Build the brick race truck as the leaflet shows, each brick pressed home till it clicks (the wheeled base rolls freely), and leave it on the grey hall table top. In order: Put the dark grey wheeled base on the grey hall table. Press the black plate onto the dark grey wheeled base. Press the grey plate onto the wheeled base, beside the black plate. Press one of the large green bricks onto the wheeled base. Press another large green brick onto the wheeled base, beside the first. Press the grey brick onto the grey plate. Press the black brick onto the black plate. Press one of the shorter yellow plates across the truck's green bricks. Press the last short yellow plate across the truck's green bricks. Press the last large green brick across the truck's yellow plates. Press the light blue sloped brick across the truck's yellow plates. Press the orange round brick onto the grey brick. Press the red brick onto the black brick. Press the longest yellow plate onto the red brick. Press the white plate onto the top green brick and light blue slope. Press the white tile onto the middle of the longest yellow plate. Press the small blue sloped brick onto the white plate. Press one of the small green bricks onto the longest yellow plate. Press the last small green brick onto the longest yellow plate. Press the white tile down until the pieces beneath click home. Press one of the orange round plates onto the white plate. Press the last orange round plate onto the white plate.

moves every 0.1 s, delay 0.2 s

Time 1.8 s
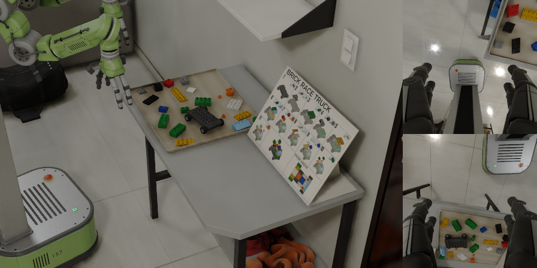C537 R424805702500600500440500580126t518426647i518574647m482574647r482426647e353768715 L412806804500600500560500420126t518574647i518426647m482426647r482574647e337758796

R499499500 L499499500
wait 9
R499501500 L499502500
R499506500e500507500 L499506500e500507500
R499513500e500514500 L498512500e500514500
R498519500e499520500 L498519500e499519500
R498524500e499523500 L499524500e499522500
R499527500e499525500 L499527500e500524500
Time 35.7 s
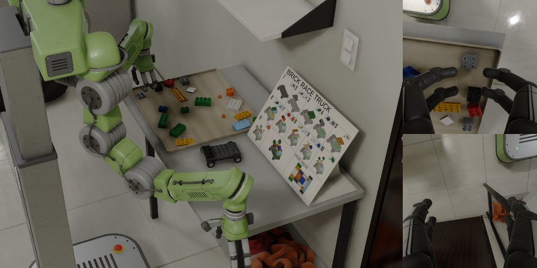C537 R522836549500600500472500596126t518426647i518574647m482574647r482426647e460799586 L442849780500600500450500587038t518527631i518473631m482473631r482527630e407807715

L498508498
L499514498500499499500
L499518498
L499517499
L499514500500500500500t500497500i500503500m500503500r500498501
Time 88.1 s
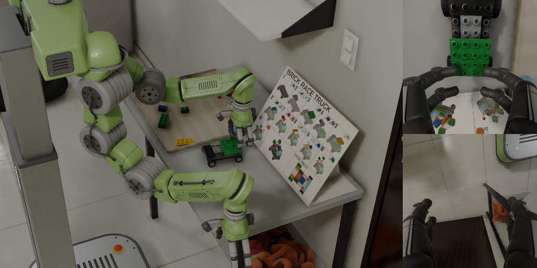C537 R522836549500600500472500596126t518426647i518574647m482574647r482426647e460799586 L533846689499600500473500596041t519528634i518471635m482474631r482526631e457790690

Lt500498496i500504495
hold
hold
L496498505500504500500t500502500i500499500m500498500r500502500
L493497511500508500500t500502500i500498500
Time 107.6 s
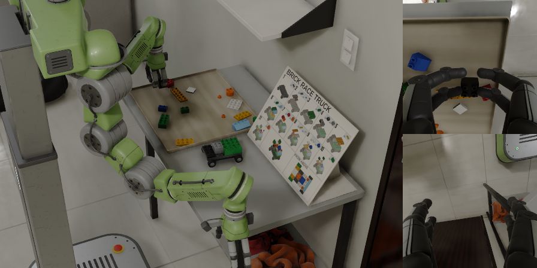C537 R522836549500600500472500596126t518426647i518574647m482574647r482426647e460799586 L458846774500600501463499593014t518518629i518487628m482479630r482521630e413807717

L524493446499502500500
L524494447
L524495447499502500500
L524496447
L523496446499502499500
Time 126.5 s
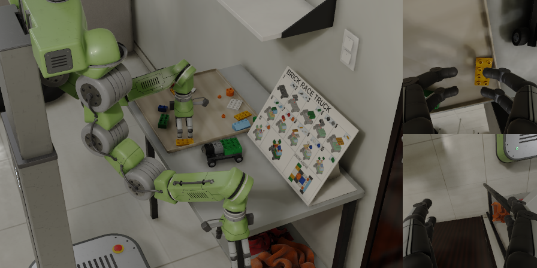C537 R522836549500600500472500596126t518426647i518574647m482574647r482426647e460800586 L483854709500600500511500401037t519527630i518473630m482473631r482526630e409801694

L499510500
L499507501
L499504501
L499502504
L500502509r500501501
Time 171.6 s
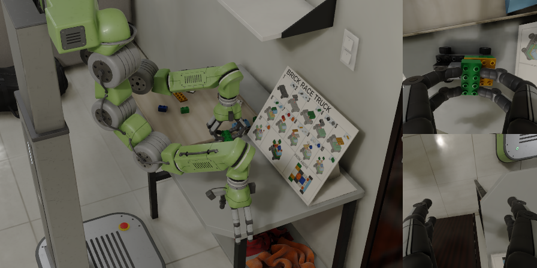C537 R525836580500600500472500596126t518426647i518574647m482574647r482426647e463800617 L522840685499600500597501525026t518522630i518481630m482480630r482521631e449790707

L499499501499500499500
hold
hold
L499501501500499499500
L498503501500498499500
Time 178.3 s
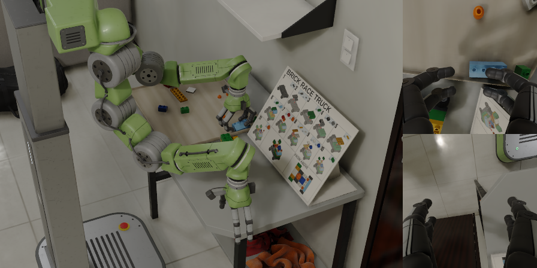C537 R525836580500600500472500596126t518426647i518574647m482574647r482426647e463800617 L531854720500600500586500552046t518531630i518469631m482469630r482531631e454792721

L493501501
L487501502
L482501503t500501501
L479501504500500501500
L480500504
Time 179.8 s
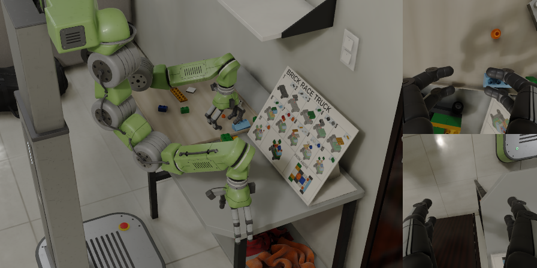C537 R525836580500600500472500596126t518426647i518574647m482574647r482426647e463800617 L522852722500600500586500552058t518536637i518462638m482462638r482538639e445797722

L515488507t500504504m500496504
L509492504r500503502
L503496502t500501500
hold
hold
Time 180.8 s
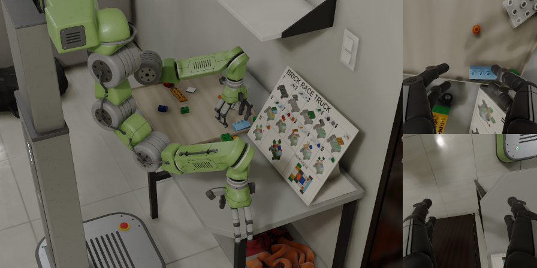C537 R525836580500600500472500596126t518426647i518574647m482574647r482426647e463800617 L529847723500600500586500552065t518541644i518460643m482459644r482541644e452792722

L504503492500500499500t500494499i500503501m500504501r500496501
L502502495t500502501i500502497m500501496r500498496
L500501497t500503500i500503494
Lt500501495r500499494
Lt500497494i500500498m500500498r500500498
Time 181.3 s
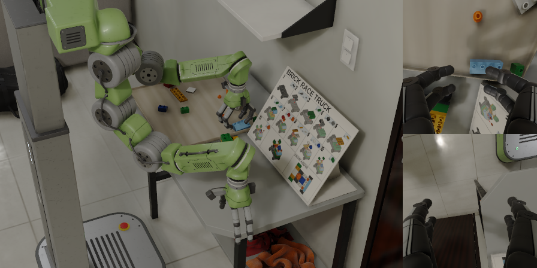C537 R525836580500600500472500596126t518426647i518574647m482574647r482426647e463800617 L531849720500600500586500551049t518534636i518469633m482469633r482531633e454791721

L499499501t500498499i500502499m500502499r500498499
Lt500501500i500500499m500501500r500500499
L499502501t500501501i500502499m500502499r500498499
L499504501t500499497i500499500m500499500r500501500
L499505501t500498498
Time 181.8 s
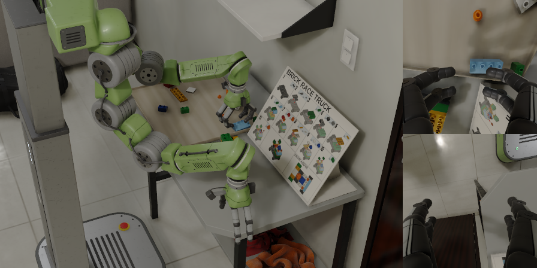C537 R525836580500600500472500596126t518426647i518574647m482574647r482426647e463800617 L531850720500600500586500551047t518533633i518470630m482469630r482530630e454791721

L499506500m500499501
L499507500
L499508500
L499506501
L498504500
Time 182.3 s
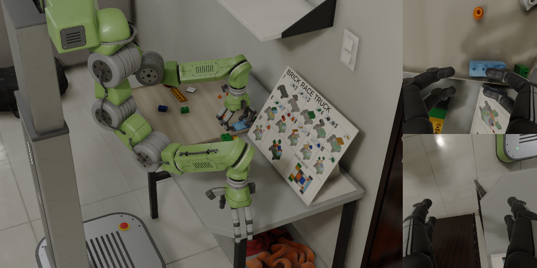C537 R525836580500600500472500596126t518426647i518574647m482574647r482426647e463800617 L531854720500600500586500551046t518531631i518469630m482469631r482531630e454792721

L496502501
L492502501
L487501502
L482501503
L479501504
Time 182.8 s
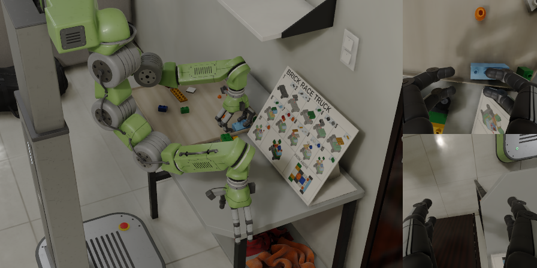C537 R525836580500600500472500596126t518426647i518574647m482574647r482426647e463800617 L528854720501600500586499551046t518531630i518469630m482469631r482531630e451794721

L480500503
L485499502
L491499502
L495498501
L498497501
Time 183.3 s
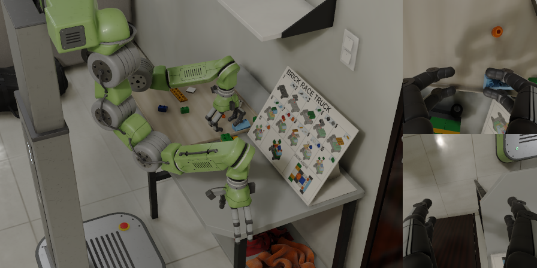C537 R525836580500600500472500596126t518426647i518574647m482574647r482426647e463800617 L521855721500600500586499552046t518531631i518469630m482469631r482531630e444798722

L499495500
L500493500t500502502i500496504m500497503r500504504
L502493501t500506508i500491511m500493510r500509511
L506493503t500511515i500489515m500489515r500512515
L512490506
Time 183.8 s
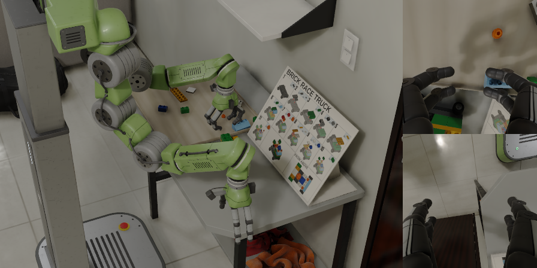C537 R525836580500600500472500596126t518426647i518574647m482574647r482426647e463800617 L521852721500600500586500551052t518533633i518465635m482466634r482535634e444798722

L517487508i500495507m500494507r500505507
L515488507t500504502i500498502
L509492504t500501501
L503496502t500500499
Lt500501500
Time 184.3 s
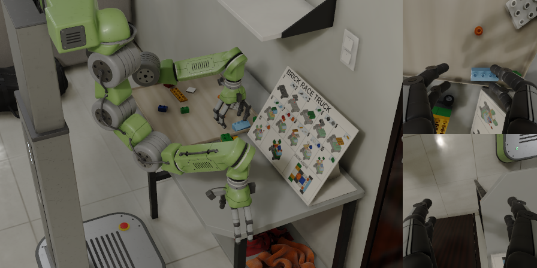C537 R525836580500600500472500596126t518426647i518574647m482574647r482426647e463800617 L528848724500600500586500551072t518544647i518456647m482455647r482545647e451793723

Lt500501500
hold
L500499500
L503499499500498500500
L508498499500496500500
L516498499500492500500
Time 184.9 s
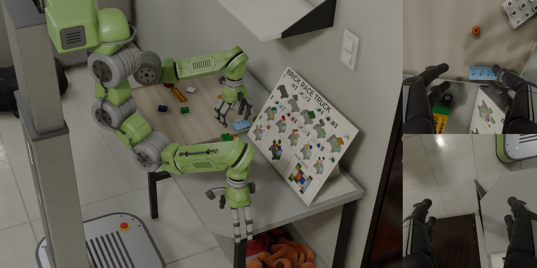C537 R525836580500600500472500596126t518426647i518574647m482574647r482426647e463800617 L529847724500600500586500552073t518545647i518455646m482455647r482545647e452792723

L523499498500489500500
L520500498500490500500
L512500498500493499500
L504499500
L500499500
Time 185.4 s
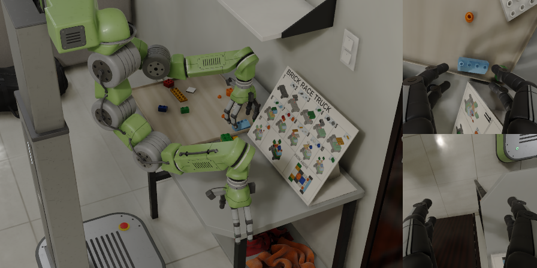C537 R525836580500600500472500596126t518426647i518574647m482574647r482426647e463800617 L539847723500600500576500565073t518545647i518455646m482455647r482545647e461784722

hold
hold
L499503501
L499508501
L498511501
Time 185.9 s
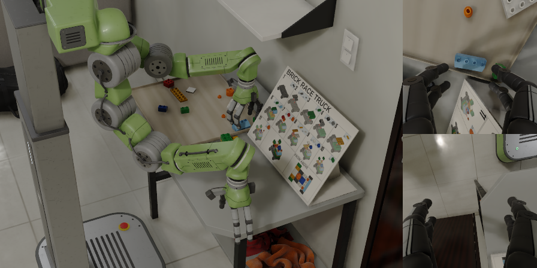C537 R525836580500600500472500596126t518426647i518574647m482574647r482426647e463800617 L539847723500600500576500565073t518545647i518455646m482455647r482545647e462784722

L498513501
L498512501
L499509500t500497497i500504496m500503497r500498497
L499506500t500493492i500509489m500508490r500492490
L499503500t500489487i500511486m500511485r500489485
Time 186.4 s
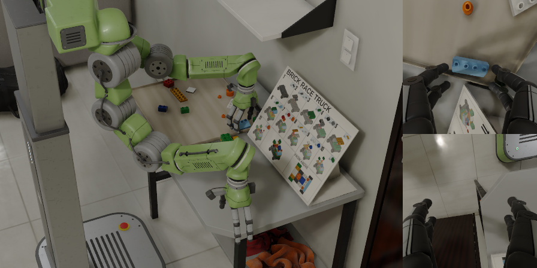C537 R525836580500600500472500596126t518426647i518574647m482574647r482426647e463800617 L539854723500600500576500565073t518545647i518455646m482455647r482545647e462785722

Lt500493491i500504493m500504493r500496493
Lt500500501i500498503m500503493r500496493
L499499501t500499505i500506501m500501502r500499502
Lt500496504i500513498m500507501r500493501
Lt500491500i500517495m500510501r500490501
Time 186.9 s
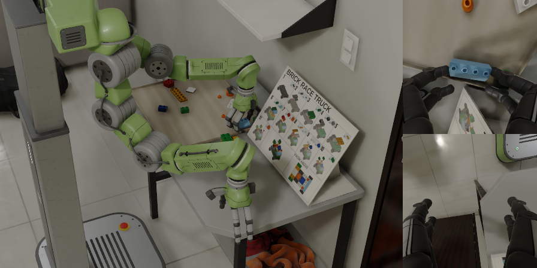C537 R525836580500600500472500596126t518426647i518574647m482574647r482426647e463800617 L539855723500600500576500565063t518539638i518460638m482466634r482535634e462785722

Lt500489498i500513496
Lt500487495i500513495m500507496r500493496
hold
Lt500490495i500511495m500500498r500500498
Lt500493497i500509497m500496501r500504501
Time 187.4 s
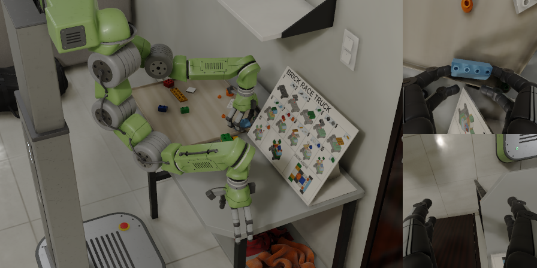C537 R525836580500600500472500596126t518426647i518574647m482574647r482426647e463800617 L539855723500600500576500565059t518539641i518464636m482476633r482524634e462785723

Lt500495498i500508498m500494502r500506502
Lt500496499i500506499m500493502r500507502
Lt500496499i500504499m500494501r500506501
L498497500t500495499i500505499m500497500r500503500
L498493500t501492499i500510498m500503499r500497499
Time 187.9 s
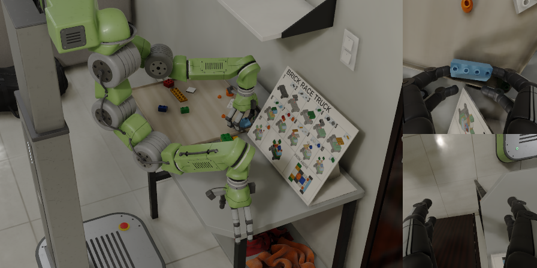C537 R525836580500600500472500596126t518426647i518574647m482574647r482426647e463800617 L539855723500600500576500565060t518540638i518464635m482471634r482529634e462785723

L499488500t500490498i500513497m500507498r500493498
L498485500500499500500t500489498i500514497m500508498r500492498
L493484498500497501500t500490497
L488482496500493500500t500492498i500511498m500499500r500501500
L485480490500487500500t500494498i500509498m500495501r500505501
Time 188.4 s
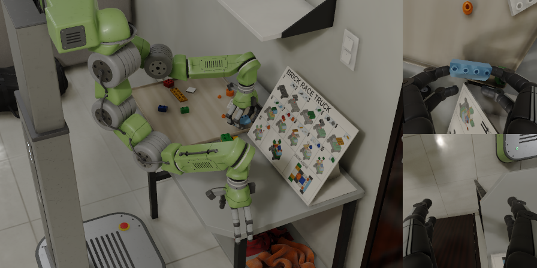C537 R525836580500600500472500596126t518426647i518574647m482574647r482426647e463800617 L538850723500600500575500567059t518538639i518463635m482476632r482524633e461786722

L483479483500480501500t500495499i500507499m500493502r500506502
L485478475500472501500t500496499i500506499r500506501
L488479469500466500500t500497500i500505499m500495501r500505501
L494482465500464500500t500494499i500508499m500501500r500499500
L498488463500463501500t500491498i500512498m500505499r500495499
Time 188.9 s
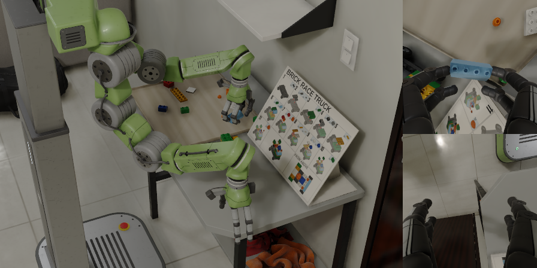C537 R525836580500600500472500596126t518426647i518574647m482574647r482426647e463800617 L532840714500600501547499588060t518539638i518463635m482470634r482530634e455789718

L502492463501463501500t500489497i500513497m500507498r500493498
L503497465501464500500i500514497m500506498r500494498
L504499470500470500500t500491497i500512497m500502499r500498499
L503501476500476500500t500494498i500510498m500497500r500502501
L502502484500483499500t500495499i500508499m500495502r500505502
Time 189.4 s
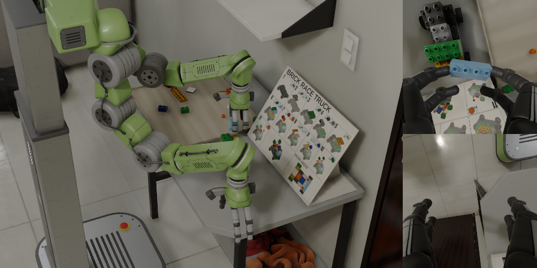C537 R525836580500600500472500596126t518426647i518574647m482574647r482426647e463800617 L533836694499600502478498598059t518538638i518463635m482476632r482524632e459786709

L500502491500490499500t500496500i500506499m500494502r500506502
L499500496t500496500i500505499m500495501r500506501
L499499499499499500500t500495499i500506499m500498500r500502500
Lt500492498i500510498m500503499r500497499
Lt500490497i500513497m500506498r500493498
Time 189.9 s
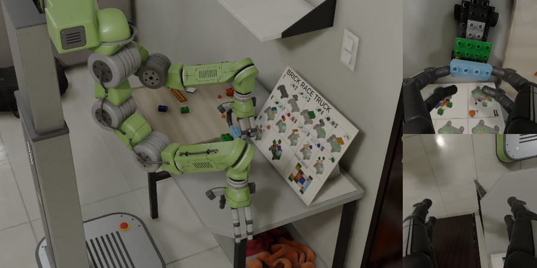C537 R525836580500600500472500596126t518426647i518574647m482574647r482426647e463800617 L533836689499600502461498592060t518539639i518463635m482470634r482531634e460785706

Lt500489498i500514497m500507498r500493498
L498501501
L498503501t500493499i500511498m500500501r500501501
L499506501t500494499i500508499m500496502r500504502
L499508501t500495499i500507499m500494502r500506502
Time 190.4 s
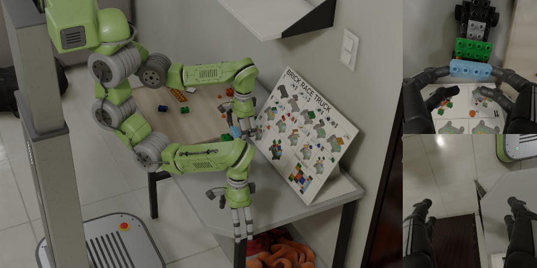C537 R525836580500600500472500596126t518426647i518574647m482574647r482426647e463800617 L533837689499600502461498592059t518538639i518463635m482476632r482524632e460785706

L498508501t500496499i500506499m500494501r500506501
L498508501t500497499i500505499m500495501r500505501
L498506500t500494499i500508499m500501500r500499500
L498504500t500490497i500512497m500506498r500494498
L498503500t500489498i500514497m500508498r500492498
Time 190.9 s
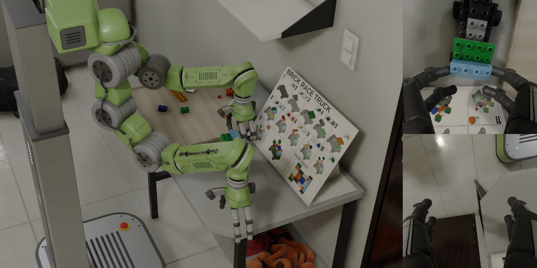C537 R525836580500600500472500596126t518426647i518574647m482574647r482426647e463800617 L533842689499600502461498592060t518539639i518463635m482469634r482531634e459786706

Lt500489497m500506498
L499501501t501491498i500513497m500501500r500499500
L499501501t501493498i500510498m500497501r500503501
L498503500t500495499i500508499m500494502r500506502
L498504500t500496499i500506499m500494501r500506501
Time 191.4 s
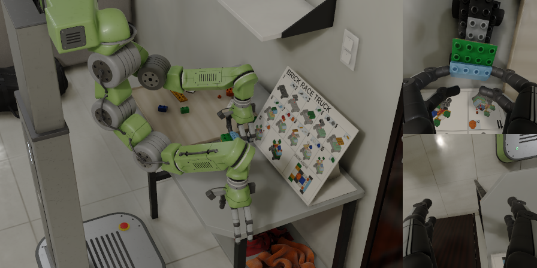C537 R525836580500600500472500596126t518426647i518574647m482574647r482426647e463800617 L533843689499600502461498592059t518538639i518463635m482476632r482524633e459786707

Lt500496500i500505499m500495501r500505501
Li500506499m500498500r500502500
Lt500492499i500510498m500503499r500497499
Lt500490498i500512498m500506498r500494498
Lt500489498i500513498m500507498r500493498
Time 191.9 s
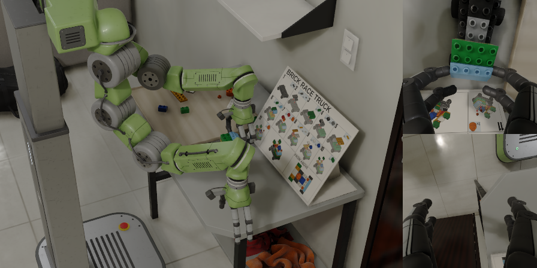C537 R525836580500600500472500596126t518426647i518574647m482574647r482426647e463800617 L533844689499600501461498592059t519539639i518464634m482470634r482530634e459786706

hold
Lt500492497i500509499m500501500r500499500
L499501501t500498500i500503500m500498501r500502501
L499500501t500500501i500500501m500497501r500503501
L499499501t500501502i500499502m500496500r500504500
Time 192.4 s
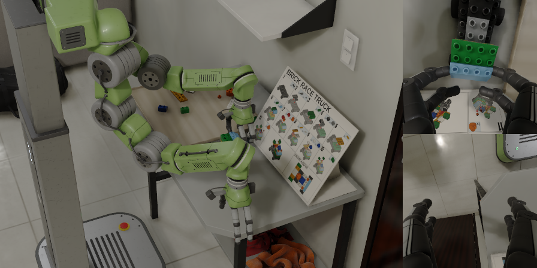C537 R525836580500600500472500596126t518426647i518574647m482574647r482426647e463800617 L533844689499600501462498592059t519539638i518464634m482476632r482524632e459786706

Lt500501503i500498504m500496500r500504500
Lt500504505i500498505m500496500r500504500
L499498500t500506506i500495508m500492501r500508500
L499497500t500506506i500493509m500485513r500511510
L499496500t500502504i500496507m500487512r500513512
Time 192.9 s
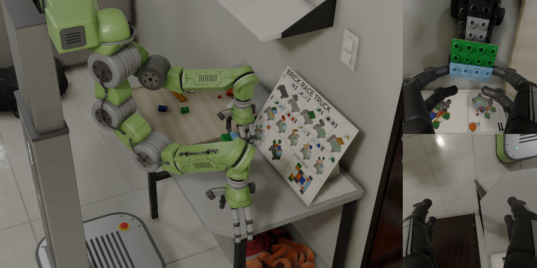C537 R525836580500600500472500596126t518426647i518574647m482574647r482426647e463800617 L533844689499600501461498592066t519543642i518460639m482471633r482529633e459786706

L498497501t500501501i500501501m500492509
L498498501t500496498r500503504
hold
Lt500496498
Lt500499499
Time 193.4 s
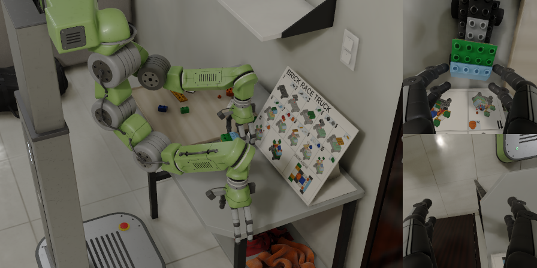C537 R525836580500600500472500596126t518426647i518574647m482574647r482426647e463800617 L533843689499600502461498592071t519545646i518457645m482457645r482543645e459786706

hold
L499498500
L499493500
L499488500t500497496i500503496m500503496r500497496
L498485501t500493492i500509489m500509489r500491489
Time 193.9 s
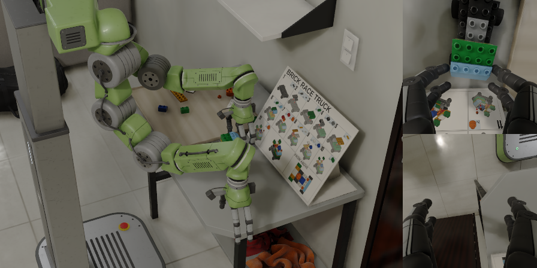C537 R525836580500600500472500596126t518426647i518574647m482574647r482426647e463800617 L533841689499600501461498592069t519543645i518458644m482457645r482543645e459786706

L498486501500501500500t500488487i500512487m500512487r500488487
L499491501t500489490i500511490m500511490r500489490
L499496500500502500500i500510495m500510495r500490495
L499499500t500497498i500509498m500509498r500491498
L499500500500502500500t500498499i500506499m500506499r500494499
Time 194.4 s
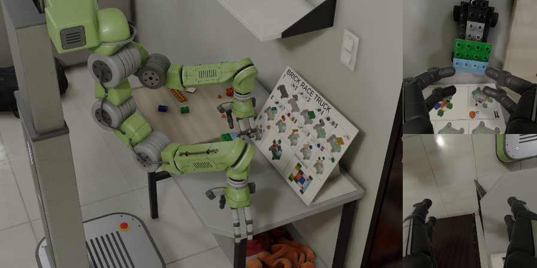C537 R525836580500600500472500596126t518426647i518574647m482574647r482426647e463800617 L533837689499600501463498593041t519529631i518472631m482471631r482528631e459785706

L499501501499502499500t500497499i500505500m500505500r500495500
L498501501499502499500t500494499
L498501501500502500500t500496499i500502499m500502499r500498499
L499501500500502500500t500492498i500508496m500508496r500491496
L499501500500502500500t500498500i500500501m500501500r500500499
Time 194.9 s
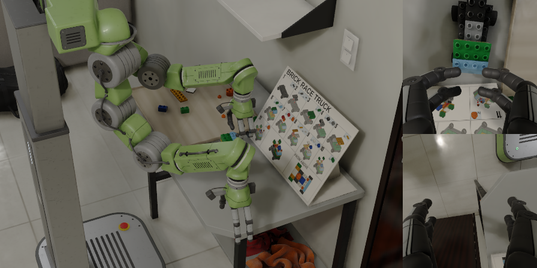C537 R525836580500600500472500596126t518426647i518574647m482574647r482426647e463800617 L533838689499600501466499594028t519523630i518479630m482479631r482521631e459786707

L498501500500502500500t500498499i500505498m500505498r500495498
L498501500500502499500t500501501i500496502m500496502r500504502
L499501500499502499500
L499501501499502500500
L498501501500502500500
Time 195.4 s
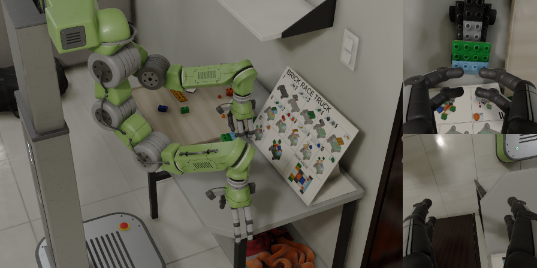C537 R525836580500600500472500596126t518426647i518574647m482574647r482426647e463800617 L533839688500600501470499595024t519521630i518481630m482481630r482519630e459786707

L498502500500502500500
L499502500499502499500
L499502500
L498502501
L498503501
